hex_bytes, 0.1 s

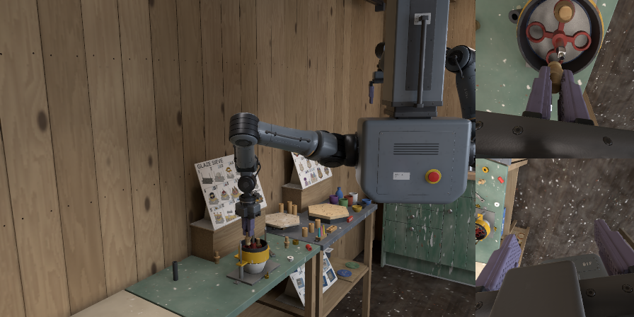R 621 81 1708, 0 100 0, 99 0 -15, 94. L 30 591 1532, 0 100 0, 80 0 -60, 14. Base. Camera 774, 0 18 98, 100 2 0

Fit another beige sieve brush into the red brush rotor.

8008008008008008000007FF7FF841800800800FEB800800800
